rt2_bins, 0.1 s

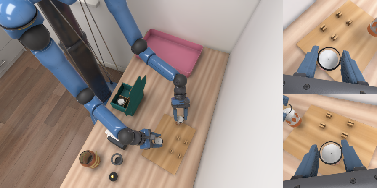R 674 -158 119, 51 49 -71, 70 -72 0, 47. L 696 27 109, 46 -53 -71, -75 -66 0, 47. Base. Camera 788 -358 1123, -32 33 -89, 78 62 -6

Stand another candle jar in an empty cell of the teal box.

0 118 116 135 130 129 146 154 125 144 131 128 128 138 156 128 128 128
